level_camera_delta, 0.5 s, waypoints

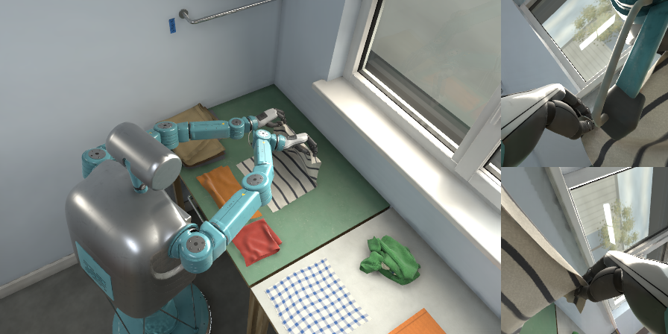R 290 1230 1064, 70 69 -20, 71 -65 27, 0, tips 15 40 125, 21 51 126, 4 49 126. L 177 1232 1237, 68 65 33, -54 75 -37, 0, tips 14 -41 123, 22 -52 125, 4 -51 124. Base. Camera 2218, 3 78 62, 100 -3 0

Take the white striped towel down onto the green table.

R383621418510511518500t502518493i498487495m500493496 L378617416487515524500t502489496i498509496m500502499 B500500500
